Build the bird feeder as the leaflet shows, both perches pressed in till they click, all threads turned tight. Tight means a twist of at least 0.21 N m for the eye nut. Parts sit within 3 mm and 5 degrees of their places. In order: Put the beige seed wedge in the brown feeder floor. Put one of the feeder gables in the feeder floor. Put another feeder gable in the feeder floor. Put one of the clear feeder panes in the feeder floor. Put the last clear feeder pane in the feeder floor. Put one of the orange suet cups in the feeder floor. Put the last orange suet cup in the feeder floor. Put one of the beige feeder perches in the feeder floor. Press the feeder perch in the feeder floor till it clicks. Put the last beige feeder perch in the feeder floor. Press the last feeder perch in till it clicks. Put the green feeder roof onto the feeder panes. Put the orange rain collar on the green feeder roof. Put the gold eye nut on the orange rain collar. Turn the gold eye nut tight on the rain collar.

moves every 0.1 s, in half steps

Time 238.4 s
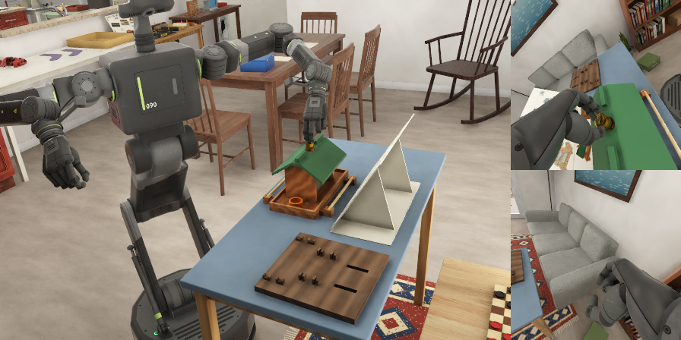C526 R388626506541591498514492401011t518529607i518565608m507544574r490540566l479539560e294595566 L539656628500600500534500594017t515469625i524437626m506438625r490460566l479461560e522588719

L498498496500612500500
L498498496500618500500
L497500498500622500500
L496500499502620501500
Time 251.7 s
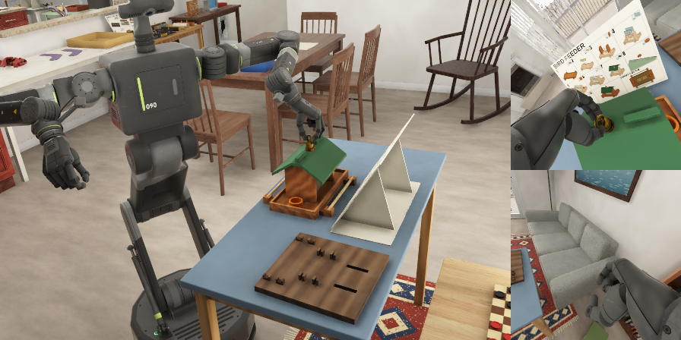C526 R388627506541591499514492401011t518529607i518565608m507544574r490540566l479539560e294595566 L538657628499600500406499535017t516469624i523437625m506438625r490460566l479460560e528595712

L502500501500610500500
L503500500500602500500
L504500498500592500500i500502500
L504498495497584500500i500503499
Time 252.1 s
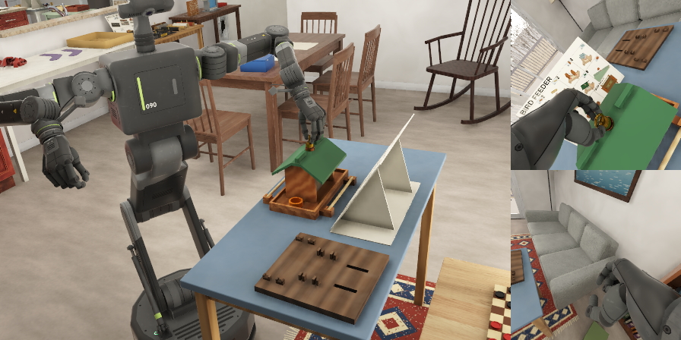C526 R388626507541591498514492401011t518529607i518565608m507544574r490540566l479539560e294595566 L539657628499600501448498585018t516469624i524435626m506438625r490460566l479460560e518591724

L504498495497578500500t498499500i500504499e494492505
L502498497497576500500
L502498497499576502500i500504499
L502498497500578500500
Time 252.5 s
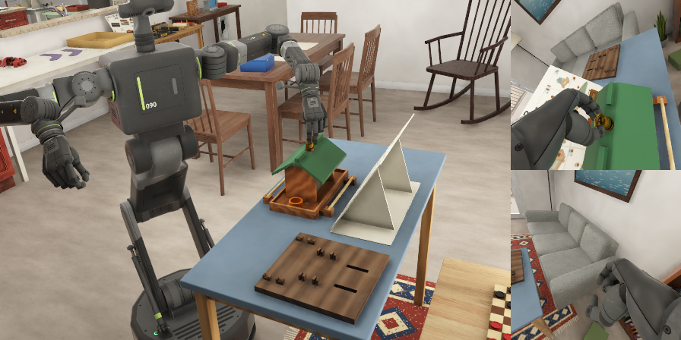C526 R388626506541591498514492401011t518529607i518565608m507544574r490540566l479539560e294595566 L539657628499600501497499600017t515469624i524436626m506438625r490460566l479460560e518590724

L502498494500588500500i500505499
L501498496499598502500
L499498494499608502500
L499498494500616500500t500498500i499505499
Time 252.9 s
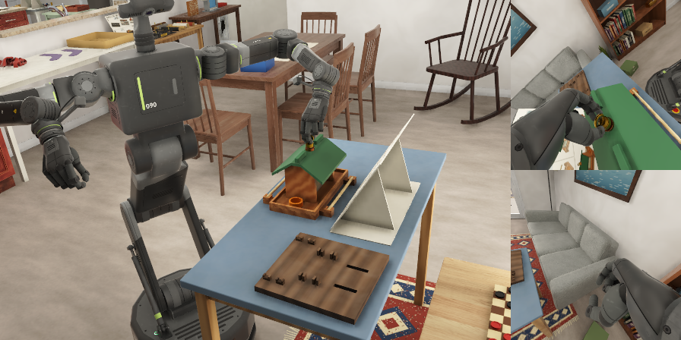C526 R388626506541591498514492401011t518529607i518565608m507544574r490540566l479539560e294595566 L539657627500600501559499580017t514469625i525437626m506438625r490460566l479460560e526594715

L498498496500624500500
L498500496500624500500
L497500498500624500500e543518403
L496500499500624500500
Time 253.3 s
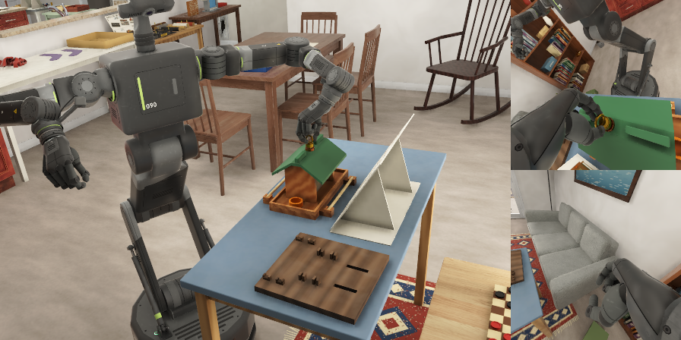C526 R388626506541591498514492401011t518529607i518565608m507544574r490540566l479539560e294595566 L538657627500600500600500510016t515469625i524438626m506438625r490460566l479460560e535598697

L497498500501604498500i499504499
L500500500503558500500
Lt500498499
L502500501501504498500i499502499
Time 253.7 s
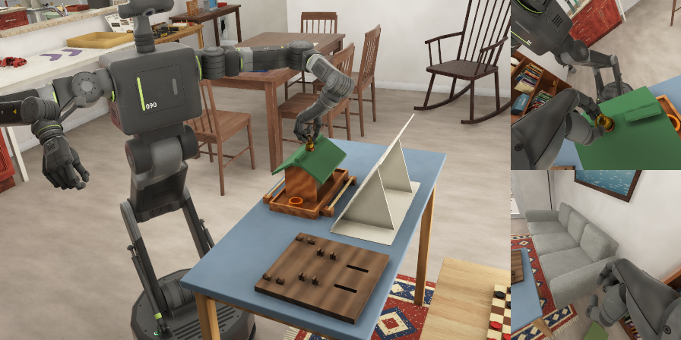C526 R388627506541591499514492401011t518529607i518565608m507544574r490540566l479539560e294595566 L538657626500600500596500474015t515468625i523439625m506438625r490460566l479460560e538600687

Lt500499499i500502499
hold
L500498500500494500500i500501499
L502488501500462500500i500501499
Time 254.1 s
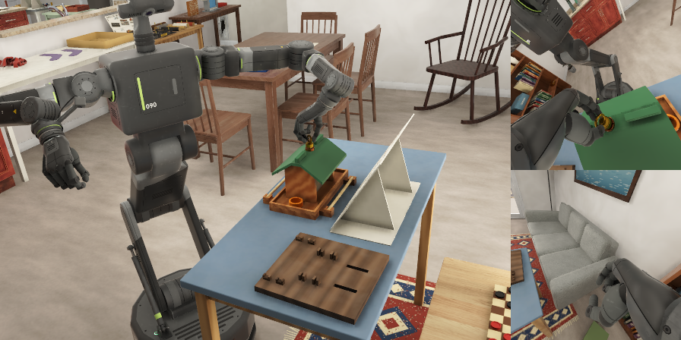C526 R388626506541591499514492401011t518529607i518565608m507544574r490540566l479539560e294595566 L538657626500600500597500476014t515468624i523440625m506438625r490460566l479460560e538600687

L504476501500422500500
L505470504500396500500t500501500i500499501
L503470502499388502500i500498501
L502480504497388500500
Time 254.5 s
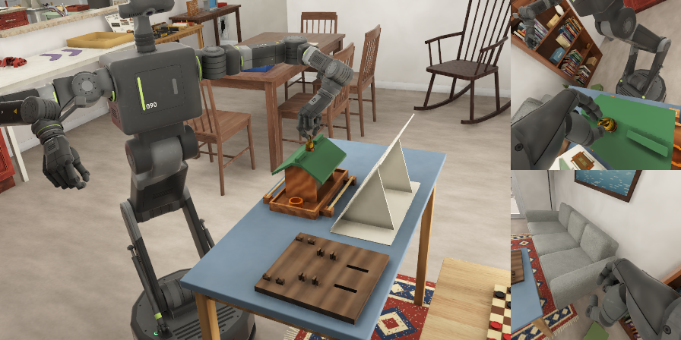C526 R388626506541591499514492401011t518529607i518565608m507544574r490540566l479539560e294595566 L539652627500600501590500543015t515469624i523439625m506438625r490460566l479460560e534597701

L502490501498386499500
Re500500500 L502498501500386500500e445486589
L502500501500388500500
L502498501497396500500
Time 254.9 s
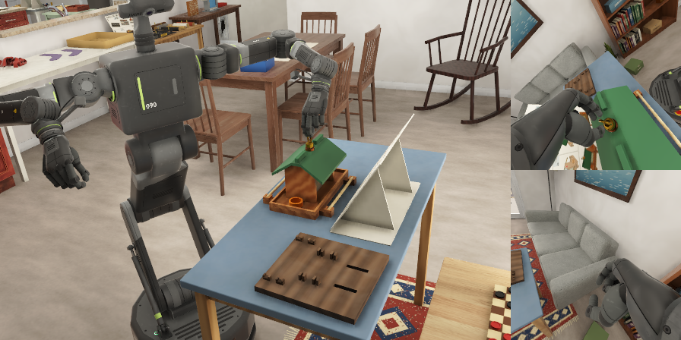C526 R388626506541591498514492401011t518529607i518565608m507544574r490540566l479539560e294595566 L539651627500600501536499593016t515469624i523438625m506438625r490460566l479460560e524594717

L500498503498402499500
L499498502498410499500e462484542
L498498499498416499500
L498500499500418500500
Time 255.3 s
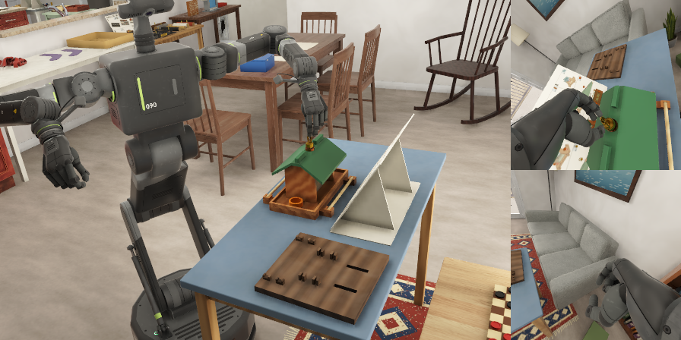C526 R388626507541591498514492401011t518529607i518565608m507544574r490540566l479539560e294595566 L539651628500600501477500597016t515469624i523438625m506438625r490460566l479460560e517591726

L500500500500418500500e495502506
L500500500500416500500
L501498498498412499500
L500500497500402500500
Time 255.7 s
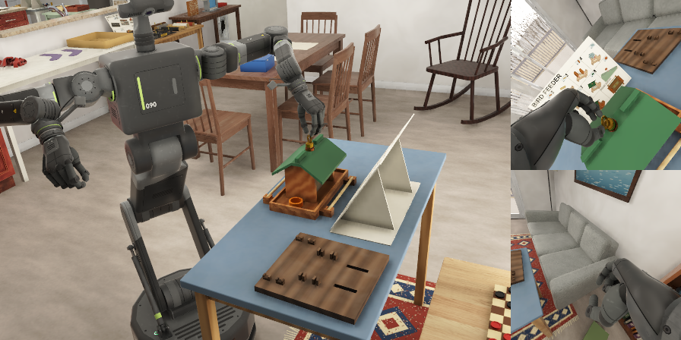C526 R388626507541591498514492401011t518529607i518565608m507544574r490540566l479539560e294595566 L538651629500600500428500569016t515469624i523438625m506438625r490460566l479460560e518591725

L500500497500392500500
L500506497500390500500
L500514500501402498500
L500524500
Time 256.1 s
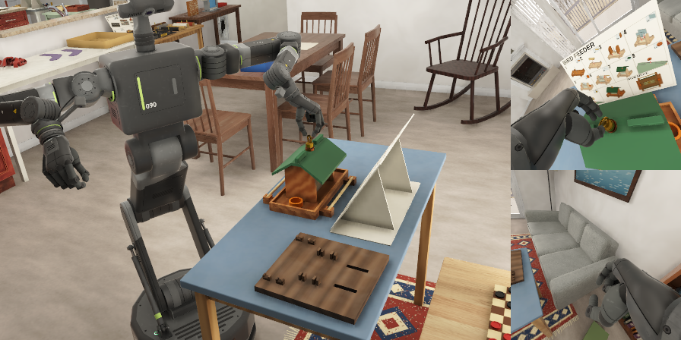C526 R388626506541591498514492401011t518529607i518565608m507544574r490540566l479539560e294595566 L538653628500600499400500508016t515469624i523438625m506438625r490460566l479460560e529595710

L500530500503496500500
L502524501502554501500
L503510502502594501500e444482583
L504500501500608500500e434484591
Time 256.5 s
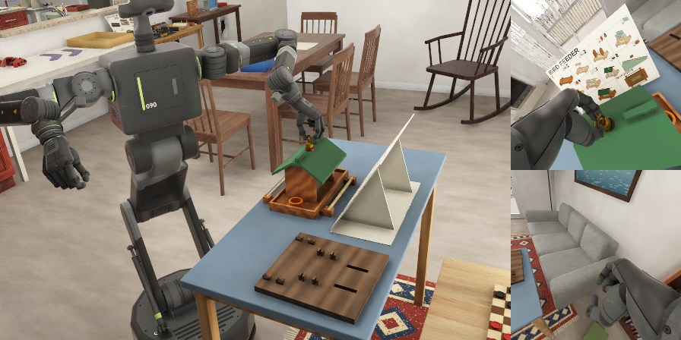C526 R388626506541591499514492401011t518529607i518565608m507544574r490540566l479539560e294595566 L538657628499600500407499536016t516469624i523438625m506438625r490460566l479460560e526594715

L503498500500606500500
L502500497500596500500
L504498495499588502500i501502500
L504498495497582500500t499499501
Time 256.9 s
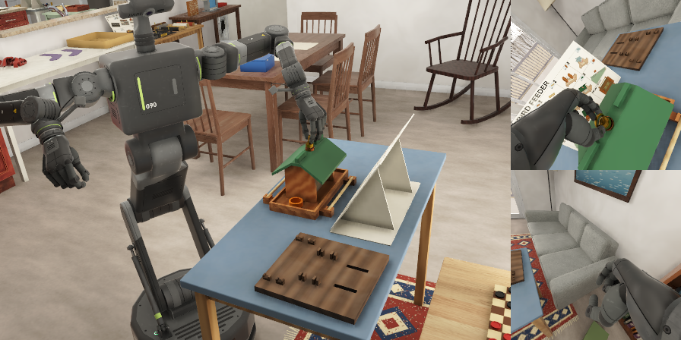C526 R388626506541591498514492401011t518529607i518565608m507544574r490540566l479539560e294595566 L539657628499600501455498589018t515469624i524436626m506438625r490460566l479460560e518591725

L504498495497578500500t499499501e498498503
L502500497497576500500i500503499
L501500496500576500500
L501500496500578500500i499503499
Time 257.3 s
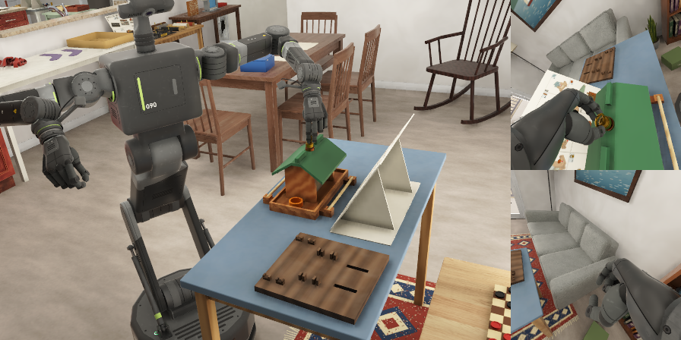C526 R388626506541591498514492401011t518529607i518565608m507544574r490540566l479539560e294595566 L539657628500600501504499600017t515469625i524437626m506438625r490460566l479460560e519591724

L499498494500590500500t499499499
L499498494499600502500
L499498494499610502500t499498499i499504499
L498500496500618500500
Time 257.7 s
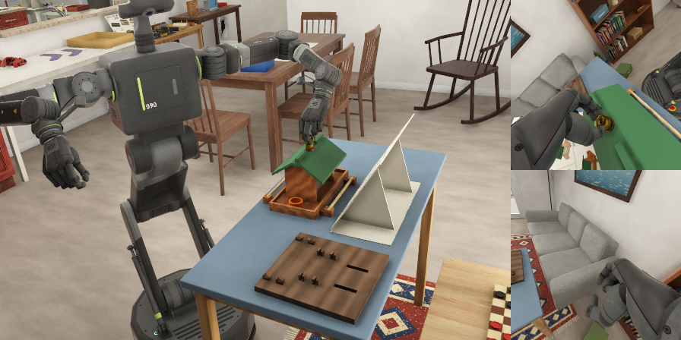C526 R388626506541591498514492401011t518529607i518565608m507544574r490540566l479539560e294595566 L539657627500600500567500575017t515469624i523437626m506438625r490460566l479460560e527595714

L498500496500622500500
L497498498500624500500i500504499
L497498498500622500500e541512403
L496500499501618498500i500504499
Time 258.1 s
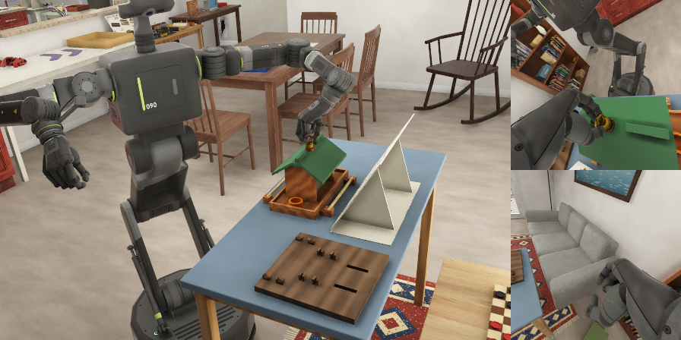C526 R388626506541591498514492401011t518529607i518565608m507544574r490540566l479539560e294595566 L538657627500600499599501511016t514469624i524438625m506438625r490460566l479460560e536598695

L498498499501584498500t500498499
L500500500503542500500
hold
hold
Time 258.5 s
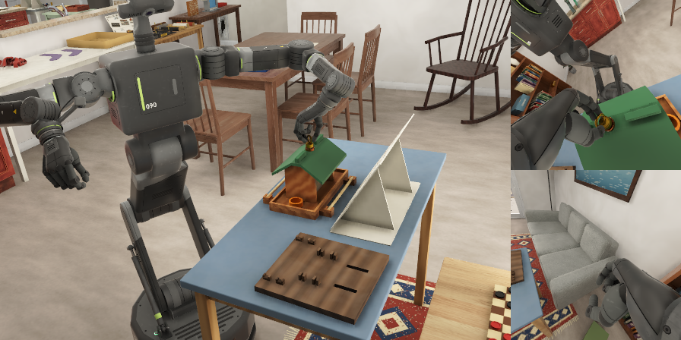C526 R388627506541591499514492401011t518529607i518565608m507544574r490540566l479539560e294595566 L538657626500600500596501473015t515468624i524438625m506438625r490460566l479460560e538599687

Lt500499500
hold
hold
L502486501500456497500i500502499
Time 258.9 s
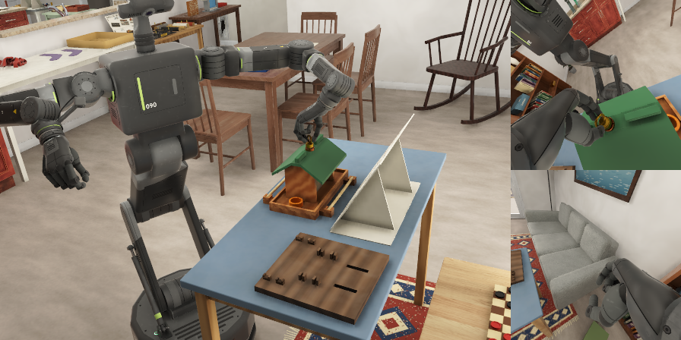C526 R388627506541591499514492401011t518529607i518565608m507544574r490540566l479539560e294595566 L538657626500600500597500475015t515468624i524439625m506438625r490460566l479460560e538599687

L503474502500414497500
L504468505498388499500
L504472505497384500500t500501500
L502484504499382502500i500498501
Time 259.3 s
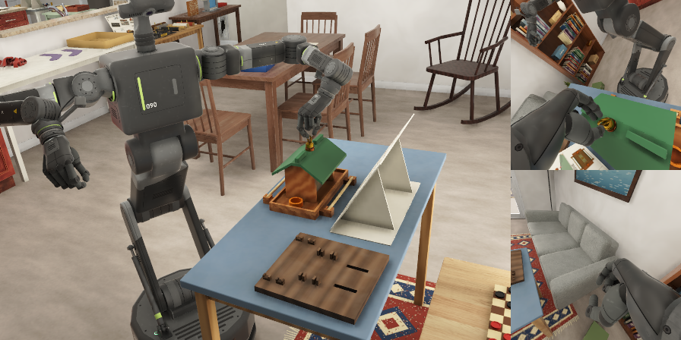C526 R388626506541591499514492401011t518529607i518565608m507544574r490540566l479539560e294595566 L539652627501600501589499546014t515468624i524440624m506438625r490460566l479460560e533597702

L502492501500382500500
L502498501500382500500i500498501e445486589
L502498501498384499500
L500496500497392500500
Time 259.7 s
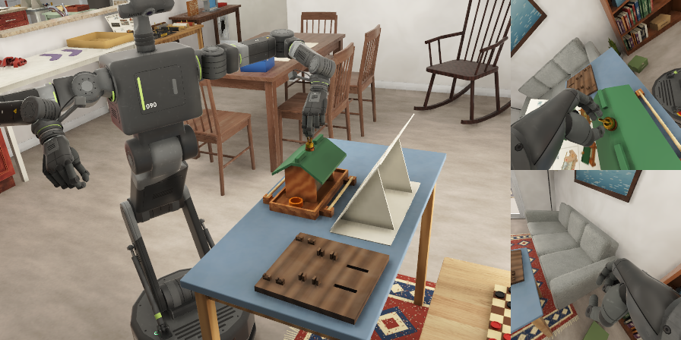C526 R388626506541591499514492401011t518529607i518565608m507544574r490540566l479539560e294595566 L539652628501600502530498595016t515469624i524438625m506438625r490460566l479460560e523594718

L499496502497402500500
L500498500497410500500e468488534
L498498499498414499500
L498498499498418499500
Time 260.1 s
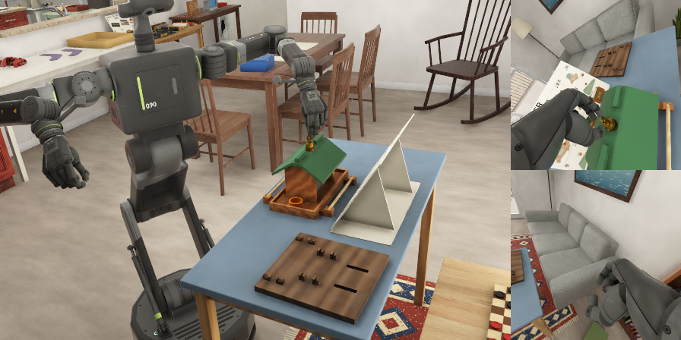C526 R388626507541591498514492401011t518529607i518565608m507544574r490540566l479539560e294595566 L539651628500600501477499597016t515469624i524438626m506438625r490460566l479460560e517591726

L498500499500414500500e502506497
L500500500500410500500
L501498498500406500500
L501498498500398500500
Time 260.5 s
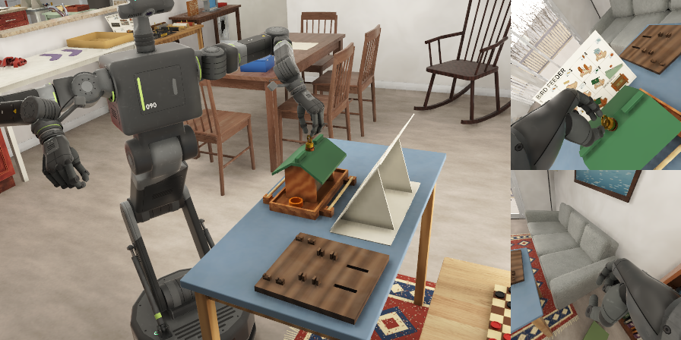C526 R388626507541591498514492401011t518529607i518565608m507544574r490540566l479539560e294595566 L538651629499600500421499561016t515469624i524438626m506438625r490460566l479460560e519592724

L500500497500390500500
L500508497501388498500
L498516499501404498500
L500526500503448500500
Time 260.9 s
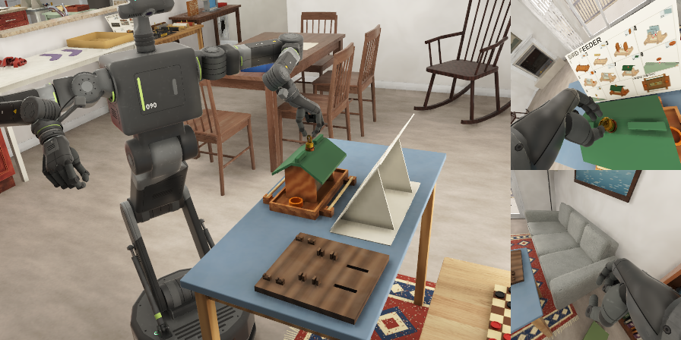C526 R388626506541591498514492401011t518529607i518565608m507544574r490540566l479539560e294595566 L538653629500600498400500498016t515469624i524438626m506438625r490460566l479460560e531596707

L500530500504490501500
L500520503503508500500
hold
L500500500500502500500
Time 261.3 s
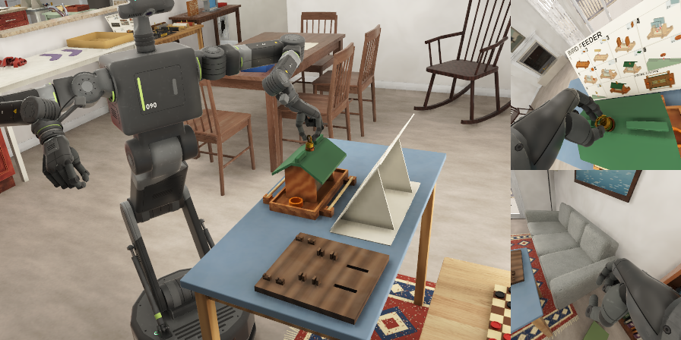C526 R388626507541591498514492401011t518529607i518565608m507544574r490540566l479539560e294595566 L538657629500600500400500500016t515469624i524438626m506438625r490460566l479460560e532597705

hold
hold
hold
Lt500498500i500504500m500503500
Lt500496500i500505500m500505500
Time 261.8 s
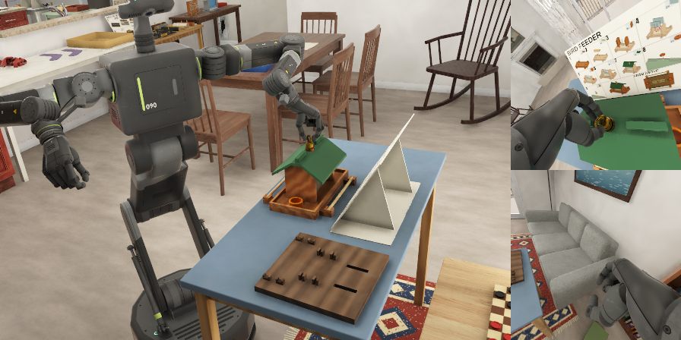C526 R388626506541591499514492401011t518529607i518565608m507544574r490540566l479539560e294595566 L538657629500600500400500500015t515468624i524439626m506438625r490460566l479460560e532597705

Li500506500m500505500
Lt500496500i500506500m500505500
Lt500499500i500506500m500505500
Lt500501500i500501499m500505500
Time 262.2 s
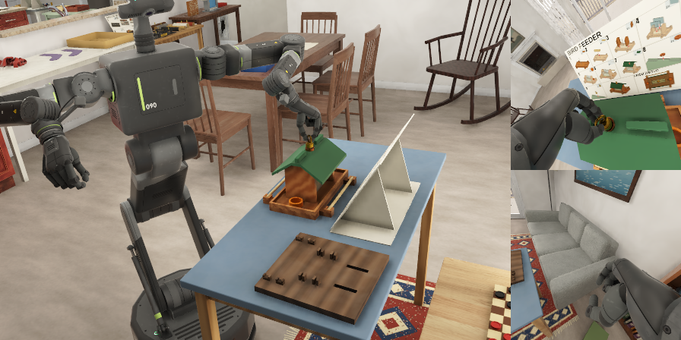C526 R388626506541591498514492401011t518529607i518565608m507544574r490540566l479539560e294595566 L538657629500600500400500500006t515465624i524445626m506445625r490460566l479460560e532597705

Lt500499500i500502499m500503500
Lt501492498i499506498m500502498r500500499l500500499
Lt501485495i498509497m499504497r500500497l500500497
Lt501481493i497511496m499506496
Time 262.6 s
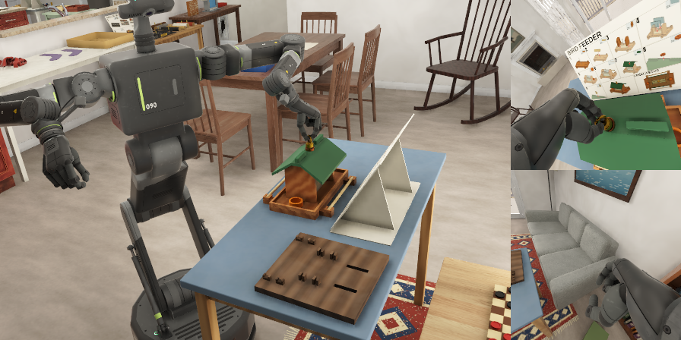C526 R388626506541591498514492401011t518529607i518565608m507544574r490540566l479539560e294595566 L538657629500600500400500500000t516462623i524448625m506448624r490460565l479460559e532597705

L501500498500506500500t500485494r500500497
L501498498500526500500t500487495m500506497r500500497l501499498
L501498498500546500500l501499498
L501498498500556500500t499493498i499505499m500503499r500500497l501499498
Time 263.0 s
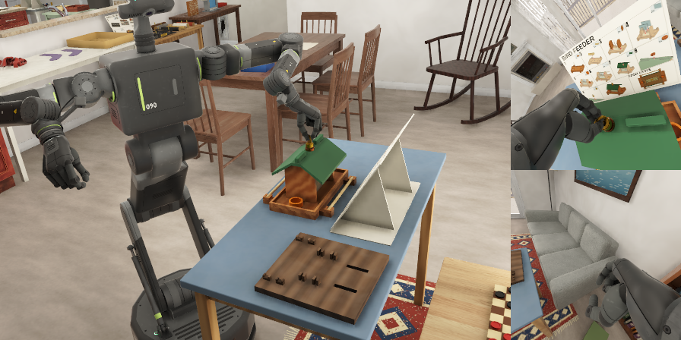C526 R388626506541591499514492401011t518529607i518565608m507544574r490540566l479539560e294595566 L538657629500600500401500515000t516460623i523449625m506449623r490460561l479460556e529596709

L501498498500558500500r500500497l500500498
L501498498500560500500t499492497i499506498l500500498e464490550
L502498497500560500500t499489496i499507497m500504498r500499497l500500498
L502500497500560500500t499488495i499508496m500505497l500499498
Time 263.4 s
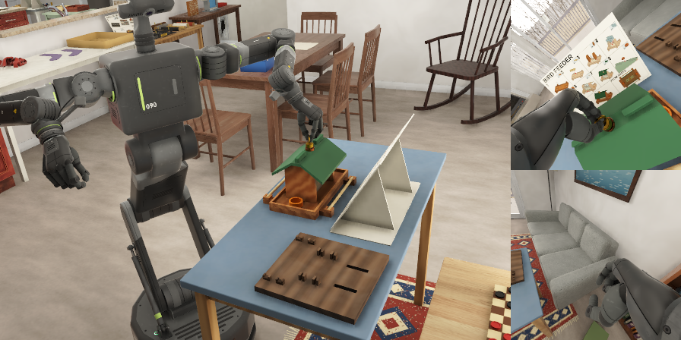C526 R388626506541591498514492401011t518529607i518565608m507544574r490540566l479539560e294595566 L539657628500600501415500553000t517460623i523449625m506449624r490460558l479459553e523593719

L500500497499558502500t499487495
L500498497499558502500t498492497i499505498m499502499r499499499l500499498
L500498497499560502500t498491497i498506498m499503499
L500498497500560500500t498489496i498507497m499504498r500499499
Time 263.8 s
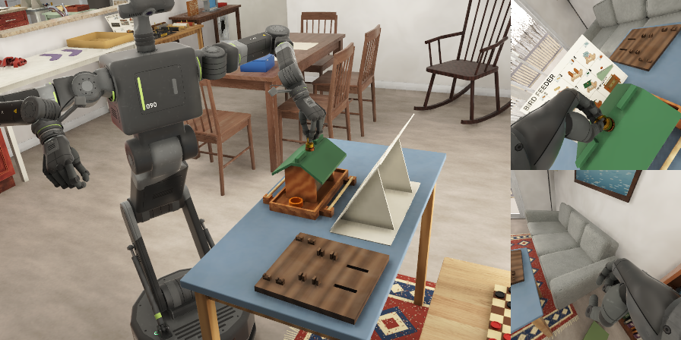C526 R388626506541591498514492401011t518529607i518565608m507544574r490540566l479539560e294595566 L539657628500600500442500582000t517460623i524448626m506449624r490459557l478458551e518591724

L500500497500560500500t498488495i498509496m500505497r500498499e494496505
L500500497500560500500i498510496
L500500497500560500500t497487495i498511496m500505498
L500498497502560501500
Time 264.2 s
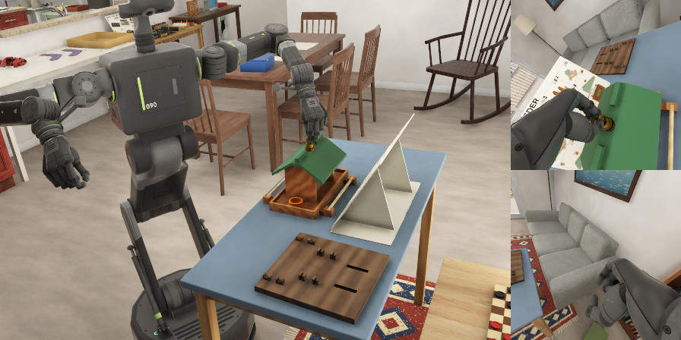C526 R388626506541591498514492401011t518529607i518565608m507544574r490540566l479539560e294595566 L539657628500600500478500598000t518460623i524448626m506450623r490457556l478458551e518590725

L500498497502560501500
L500498497500560500500
L497498498500562500500
L497498498500562500500t494486495i497510496m499502499
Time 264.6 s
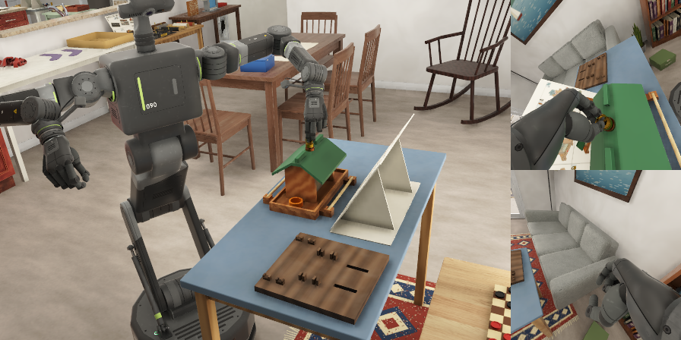C526 R388626506541591499514492401011t518529607i518565608m507544574r490540566l479539560e294595566 L539657627500600500517500599000t519460623i524447626m506452623r490457556l478458551e521592721

L497498498502562501500
L498498499502562501500
L498498499501562498500
L498500499501560498500
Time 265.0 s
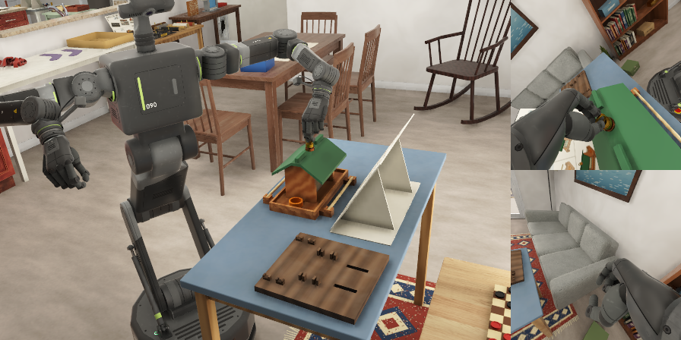C526 R388626506541591498514492401011t518529607i518565608m507544574r490540566l479539560e294595566 L539657627500600500555500584000t519460624i523446626m505452623r490457556l478458551e526594715

L498500499500560500500t492487494i498512495m501500500
L497500500502560501500t489487494m500502499
L497500500503562500500
L497500500501562498500
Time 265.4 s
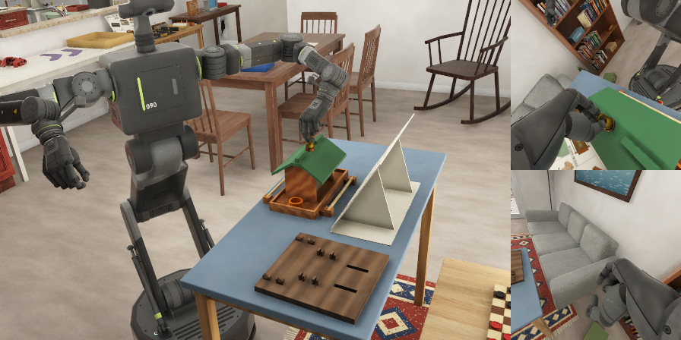C526 R388626506541591499514492401011t518529607i518565608m507544574r490540566l479539560e294595566 L539657626500600499583500556000t521461624i522445626m505454622r490457556l478458551e531596706

L497500500501562498500
L497500500503562500500
L498500503503562500500t495484494
L498500503503560500500e519502454
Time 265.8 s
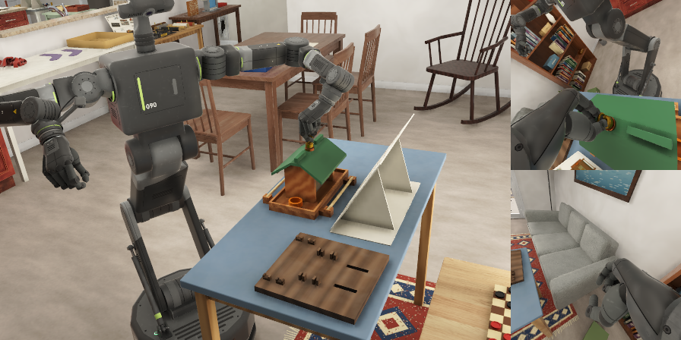C526 R388627506541591499514492401011t518529607i518565608m507544574r490540566l479539560e294595566 L538657626500600499598500519000t526461623i522444627m505455621r490457556l478458551e535599697

L498500503501558498500
L499500504501546498500
L500500503501532498500
L502500504503524500500
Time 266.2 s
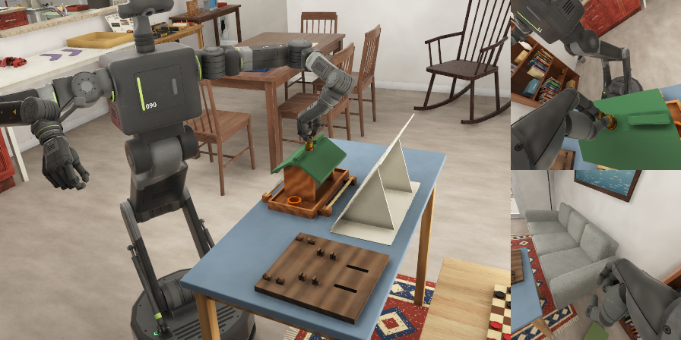C526 R388627506541591499514492401011t518529607i518565608m507544574r490540566l479539560e294595566 L538657626500600499599500489000t532459623i521446626m505455621r490457556l478458551e537599691

L502500504500522500500t484486495i500513496
L502500504500522500500
L498498499500520500500t486487496
hold
